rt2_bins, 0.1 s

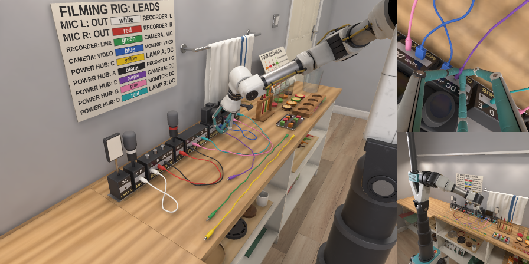R 608 -386 43, 37 -12 -92, 1 99 -12, 4, tips 0 -17 198, 5 1 199, -3 1 199. Base. Camera 48 555 600, 52 -72 -46, -81 -59 0

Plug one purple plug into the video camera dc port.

0 128 128 128 128 128 128 246 128 120 130 137 133 132 119 133 132 128 128 128
